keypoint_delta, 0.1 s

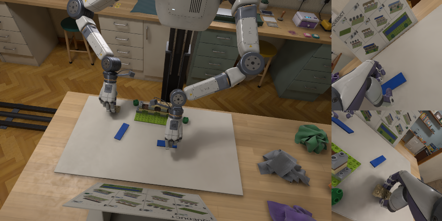R -204 816 662, -1 100 0, -11 0 -99, 29, tips 15 22 125, 24 67 125, 6 66 126, -10 41 66, -21 39 59. L 81 813 469, -1 100 0, 8 0 100, 26, tips 16 -18 106, 16 -75 108, 6 -43 75, -10 -40 66, -21 -39 60. Base. Camera 851, 7 78 63, 100 -9 0

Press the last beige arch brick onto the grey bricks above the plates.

R503469499498501482502501518t503528491i499488496m499488495r500500497l500500497 L500501501500501495501501504t500500500i500499500m500500500r500500500l500500500 B500500500
